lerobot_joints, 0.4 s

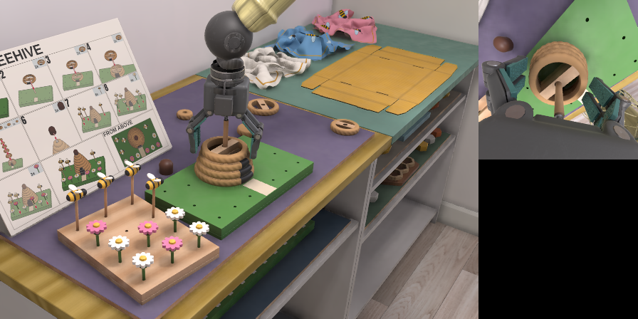R joints 140 23 19 108 -44 -46 -69, 717 -231 848, 0 0 -100, -97 -24 0, 104. Torso joints 495. Camera 350 752 1414, 28 -83 -49, -94 -35 5
{"j1.pos": 140.5, "j2.pos": 23.4, "j3.pos": 19.3, "j4.pos": 107.9, "j5.pos": -44.0, "j6.pos": -46.3, "j7.pos": -68.8, "grip.pos": 93, "t1.pos": 495.3}

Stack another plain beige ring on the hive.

{"j1.pos": 141.1, "j2.pos": 23.6, "j3.pos": 19.4, "j4.pos": 108.0, "j5.pos": -43.8, "j6.pos": -46.8, "j7.pos": -68.9, "grip.pos": 93, "t1.pos": 495.5}
